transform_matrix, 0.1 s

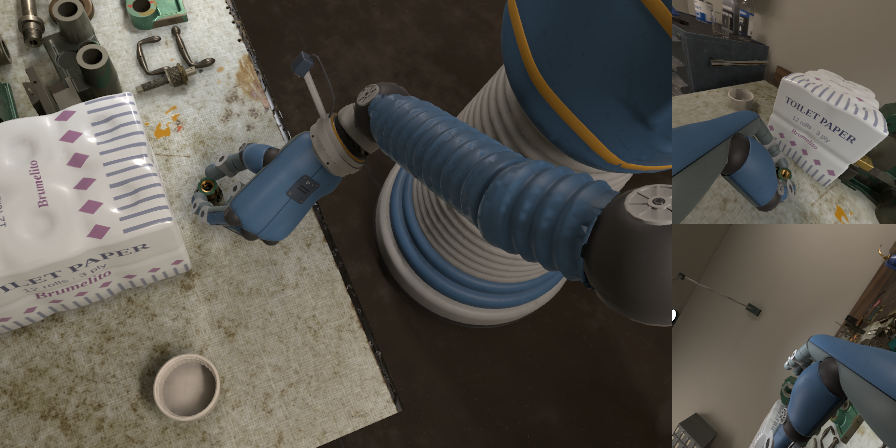R 549 -439 226, 49 86 15, 83 -51 21, 154, tips 26 -17 196, 37 167 199, 7 168 200, -22 168 194. L 749 -18 39, 46 -57 -69, -67 -73 15, 10, tips 27 -49 197, 29 -98 199, 11 -72 101, -19 -69 90. Camera 802 394 909, -23 -31 -92, -92 37 11
right matrix: -0.253 0.835 0.489 0.549 -0.020 -0.510 0.860 -0.439 0.967 0.208 0.146 0.226; gripper: 0.154; thumb: 0.026 -0.017 0.196; index: 0.037 0.167 0.199; middle: 0.007 0.168 0.200; ring: -0.022 0.168 0.194
left matrix: 0.585 -0.671 0.455 0.749 -0.393 -0.726 -0.565 -0.018 0.710 0.152 -0.688 0.039; gripper: 0.010; thumb: 0.027 -0.049 0.197; index: 0.029 -0.098 0.199; middle: 0.011 -0.072 0.101; ring: -0.019 -0.069 0.090

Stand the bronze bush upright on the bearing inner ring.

right matrix: -0.254 0.835 0.488 0.549 -0.019 -0.509 0.860 -0.439 0.967 0.209 0.145 0.226
left matrix: 0.667 -0.482 0.568 0.747 -0.248 -0.863 -0.441 -0.021 0.703 0.153 -0.695 0.033; gripper: 0.000; thumb: 0.029 -0.072 0.190; index: 0.033 -0.078 0.192
